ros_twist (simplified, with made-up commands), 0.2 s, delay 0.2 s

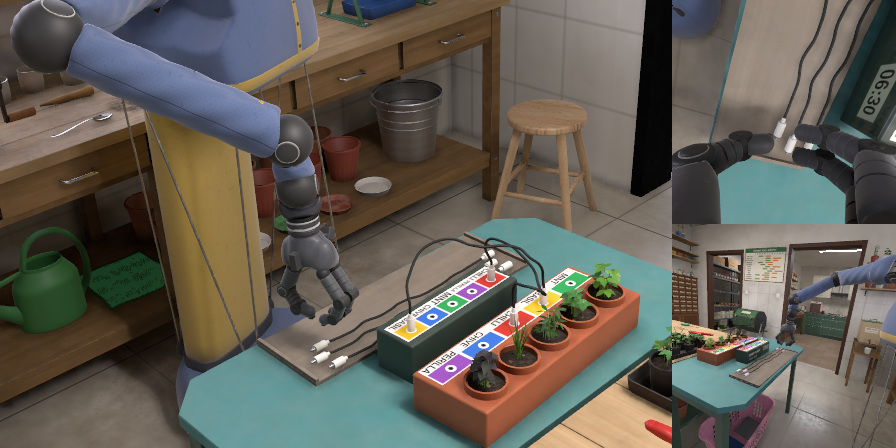R 613 -586 852, 13 -5 -99, 99 -2 13, 21, tips 0 -23 158, 15 21 160, -15 21 160. Base. Camera 1501 -1843 1878, -49 73 -47, 85 52 -7

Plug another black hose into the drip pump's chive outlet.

twist: {linear: {x: 0.002, y: 0.001, z: -0.072}, angular: {x: 0.00, y: -0.02, z: 0.02}}
gripper: {position: 0.021}
thumb: {thumb_x: 0.000, thumb_y: 0.000, thumb_z: 0.000}
index: {index_x: 0.000, index_y: 0.000, index_z: 0.000}
middle: {middle_x: 0.000, middle_y: 0.000, middle_z: 0.000}
cmd_vel: {linear: {x: 0.000, y: 0.000}, angular: {z: 0.00}}
